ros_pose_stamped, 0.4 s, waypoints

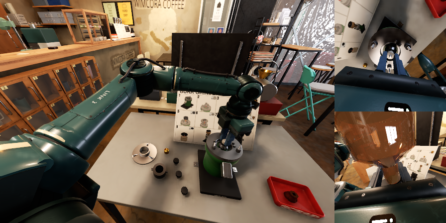R 478 -301 313, 17 98 1, 98 -17 0, 42. L 484 -2 187, 0 0 -100, -76 -65 0, 18. Base. Head 29 35. Camera 107 42 532, 72 39 -57, 48 -88 0
right_pose: {position: {x: 0.4780, y: -0.3008, z: 0.3125}, orientation: {x: -0.539, y: -0.454, z: -0.545, w: 0.455}}
right_gripper: {position: 0.0417}
left_pose: {position: {x: 0.4842, y: -0.0024, z: 0.1873}, orientation: {x: 0.908, y: -0.419, z: 0.001, w: 0.002}}
left_gripper: {position: 0.0185}
base: {forward: 0.0000, left: 0.0000, turn_left: 0.000}
head: {pan: 0.501, tilt: 0.606}

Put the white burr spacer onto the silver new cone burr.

right_pose: {position: {x: 0.4780, y: -0.3006, z: 0.3132}, orientation: {x: -0.539, y: -0.454, z: -0.545, w: 0.455}}
right_gripper: {position: 0.0318}
left_pose: {position: {x: 0.4841, y: -0.0025, z: 0.1872}, orientation: {x: 0.908, y: -0.419, z: 0.001, w: 0.002}}
left_gripper: {position: 0.0298}
base: {forward: 0.0000, left: 0.0001, turn_left: 0.000}
head: {pan: 0.499, tilt: 0.605}
